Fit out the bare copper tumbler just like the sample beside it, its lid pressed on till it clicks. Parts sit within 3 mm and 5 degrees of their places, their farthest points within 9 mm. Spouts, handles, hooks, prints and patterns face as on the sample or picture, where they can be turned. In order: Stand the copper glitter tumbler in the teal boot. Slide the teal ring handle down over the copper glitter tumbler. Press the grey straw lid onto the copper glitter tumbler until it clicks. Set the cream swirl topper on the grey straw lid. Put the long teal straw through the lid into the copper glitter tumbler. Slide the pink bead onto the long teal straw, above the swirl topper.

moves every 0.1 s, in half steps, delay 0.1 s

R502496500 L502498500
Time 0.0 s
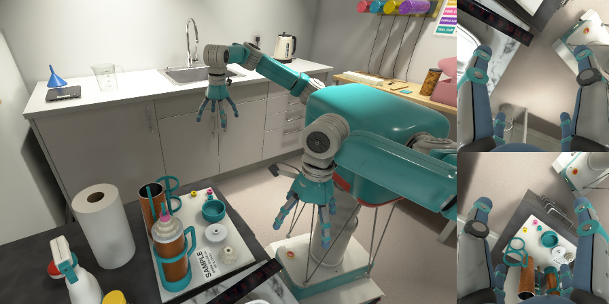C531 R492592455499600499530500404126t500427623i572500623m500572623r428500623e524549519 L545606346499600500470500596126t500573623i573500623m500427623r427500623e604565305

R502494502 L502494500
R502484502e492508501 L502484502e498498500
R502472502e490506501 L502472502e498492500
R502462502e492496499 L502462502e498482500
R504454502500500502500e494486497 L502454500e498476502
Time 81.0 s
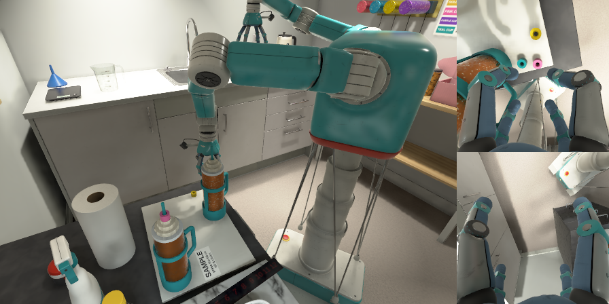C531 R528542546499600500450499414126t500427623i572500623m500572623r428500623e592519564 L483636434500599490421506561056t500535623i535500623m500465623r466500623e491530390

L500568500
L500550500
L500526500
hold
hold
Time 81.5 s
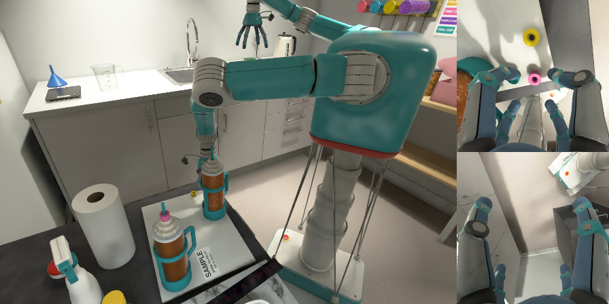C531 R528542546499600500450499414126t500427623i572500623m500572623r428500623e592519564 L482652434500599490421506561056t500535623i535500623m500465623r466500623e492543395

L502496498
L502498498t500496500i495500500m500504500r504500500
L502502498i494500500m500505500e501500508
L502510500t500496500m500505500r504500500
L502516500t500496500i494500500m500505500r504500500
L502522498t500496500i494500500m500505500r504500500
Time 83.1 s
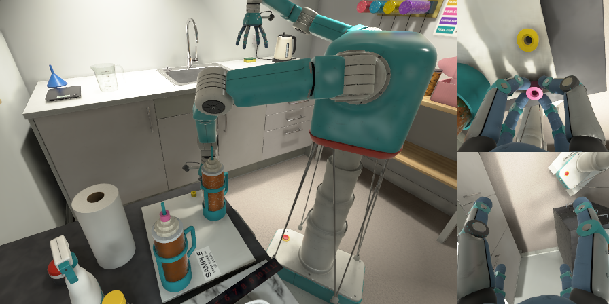C531 R528542546499600500450499414126t500427623i572500623m500572623r428500623e592519564 L482660434499599490421505561022t500518623i514500624m500483623r480500623e493549397

Lt500496500i500500499m500506499r499500500
L502498500t500497499i493500497m500506497r505500498
Lt500490495i482500490m500517491r517500492
Lt500483490i473500483m500526483r527500485
L502496500t500481488i472500480m500528480r529500482
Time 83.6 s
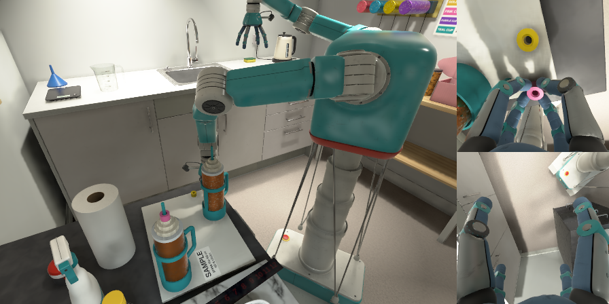C531 R528542546499600500450499414126t500427623i572500623m500572623r428500623e592519564 L482660434499599489421505561015t500515623i511500623m500486623r481500623e493549397

L502484500t500482489
L500464498i474500481m500527481r529500481
L500436498
L502412500r529500482
L502396498
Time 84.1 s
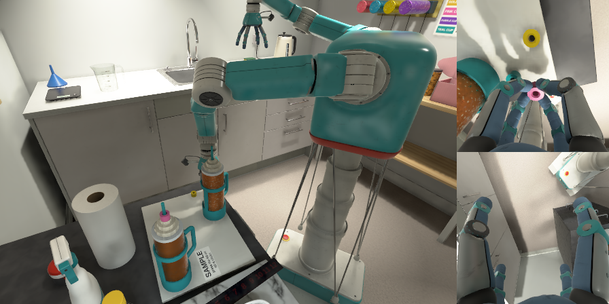C531 R528542546499600500450500414126t500427623i572500623m500572623r428500623e592519564 L482648434499599490421505561014t500515622i510500622m500487623r481500623e491539394

L503388494
L503386488e506414463
L504386481
L507390475
L509390469
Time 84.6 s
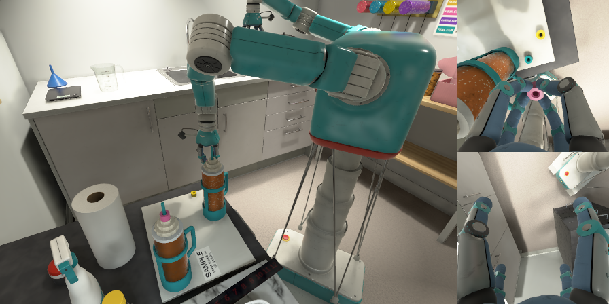C531 R528542546499600500450500414126t500427623i572500623m500572623r428500623e592519564 L483621431499599490421505561014t500515622i510500622m500487623r481500623e492520385

L510394461
L511396452
L512400446i475500482m499527481e536446425
L513406440m499527482
L515416440m498527481
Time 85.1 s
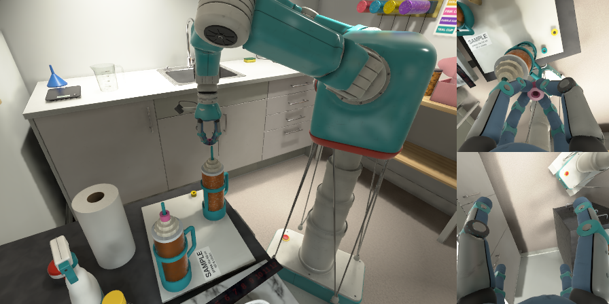C531 R528542546499600500450499414126t500427623i572500623m500572623r428500623e592518564 L486591417499599490421505561014t500515622i510500622m500487623r481500623e502501362

L514432442m498527481
L509466457m498527481r529500481
L507496473m498527481
Lm498527481
L502500498498500500500i475500483m498527482r529500482
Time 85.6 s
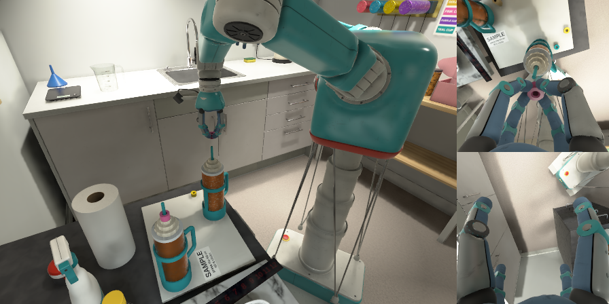C531 R528542546499600500450499414126t500427623i572500623m500572623r428500623e592518564 L488583407499599490421505561014t500515622i510500622m500487623r481500623e508500350

Lm498527482
L502498498m498527482
L500500498m498527482
L500508496504500500500m498527481
L499516494508500499500m497527481r529500481
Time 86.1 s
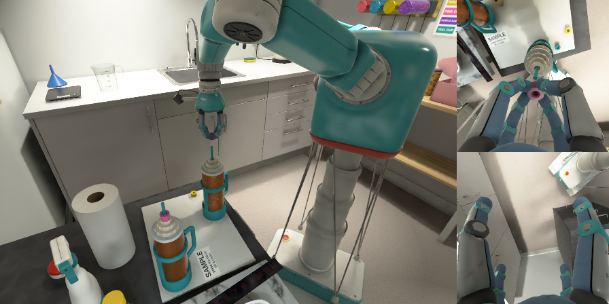C531 R528542546499600500450499414126t500427623i572500623m500572623r428500623e592518564 L488584407499599490421505561014t500515622i510500623m500487623r481500623e508501349

L501520492508500501500t499483489m497527481
L501520494508500501500t499483489m497527481
L502518498t499483489m497527481
L502516498t499483490m497527482e496516496
L502516498t499483490m497527481e494516499
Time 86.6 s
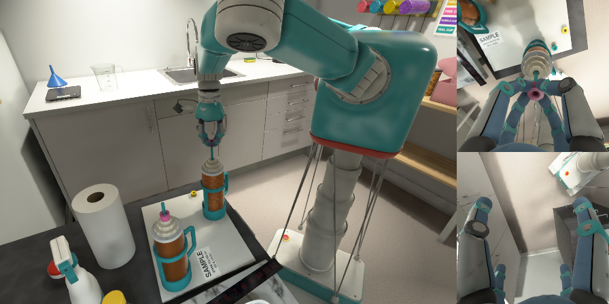C531 R528542546499600500450499414126t500427623i572500623m500572623r428500623e592519564 L488590406499600495421502561014t500514622i510500623m500487623r481500623e508504347

L502518498t499483490m497527481
L502520500t499483490m497527481
L502524500t499483490m497527481
L500526500t499483490m497527481
L502524500t499483490m497527481
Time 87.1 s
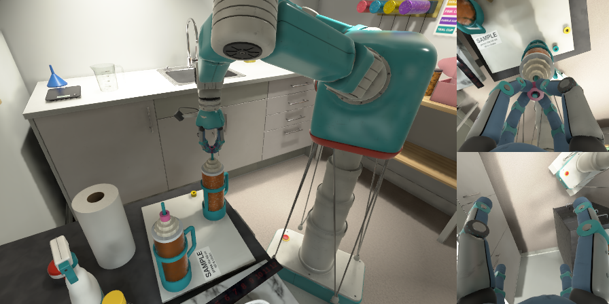C531 R528542546499600500450499414126t500427623i572500623m500572623r428500623e592519564 L488595406499600495421502561014t500514622i510500623m500487623r481500623e507506348

L502524500t499483490m496527481
L502522500t499483490i476500483m496527481
L502516500t499483490m496527481
L502512498t499483490m496527481
L502512498t499483490i476500484m496527481
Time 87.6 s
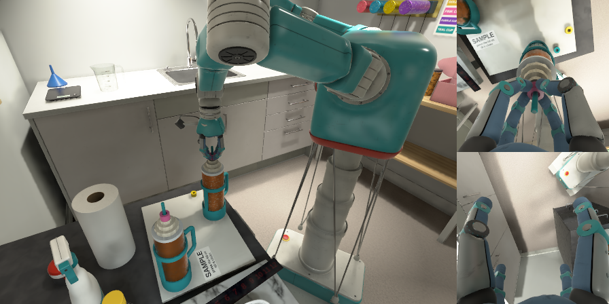C531 R528542546499600500450499414126t500427623i572500623m500572623r428500623e592519564 L488601406499600495421502561014t500514622i510500623m500487623r481500623e505508350

L502512498t499483490m496527481
L502510498t499483490m496526482
Lt499483490m496526482
Lt499483490m496526482
Lt499483490m496526482
Lt499487493i481500489m498521488r523500488
L502506498t500495498i493500497m499508497r508500497
L502502498t500501500i501500500m500499500r499500500
L502500498t500502500i502500500m500498500r498500500
L502496498t500503500i503500500m500497500r497500500
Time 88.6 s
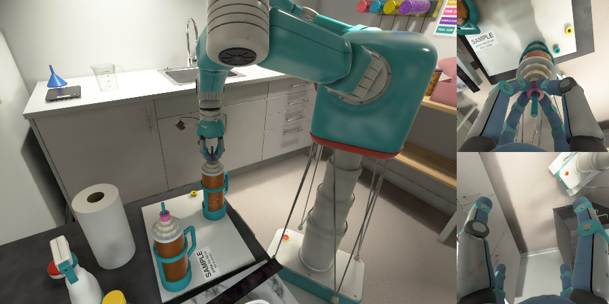C531 R528542546499600500450499414126t500427623i572500623m500572623r428500623e592519564 L488602406498600495421502561016t500516622i511500623m500486623r480500623e504509350

L502478498t500504500i504500500m500496500r497500500
L502454498t500514500i518500500m500486500r488500500
L502424500t500519500i523500500m500480500r482500500
L502400502t500515500r487500500e529468475
L508392503r493500500e530466480
